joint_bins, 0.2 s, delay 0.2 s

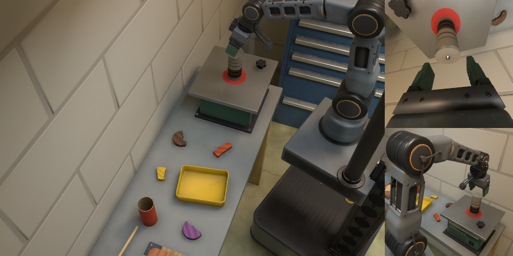R joints -9 1 109 0 51 -1, 486 71 314, 32 6 -95, -18 98 0, 70. Torso joints 479. Camera -132 1011 1287, 41 -45 -79, -77 -64 -4

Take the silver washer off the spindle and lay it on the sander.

128 130 129 128 125 128 190 128
